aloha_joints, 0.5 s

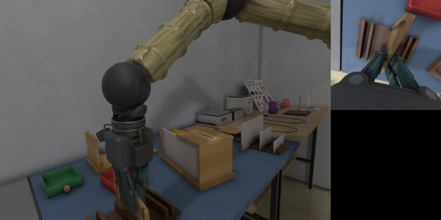R joints 112 -15 53 80 -60 -57 101, 672 328 69, 6 -3 -100, -36 -93 0, 8. Torso joints 619. Base. Camera 450 597 306, 44 -88 -16, -90 -44 -5
[1.958, -0.266, 0.928, 1.398, -1.052, -0.988, 1.761, 0.07, 0.619, 0.000, 0.000, 0.000]

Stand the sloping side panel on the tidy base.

[1.998, -0.252, 0.953, 1.407, -1.024, -1.017, 1.747, 0.00, 0.619, 0.000, 0.000, 0.000]
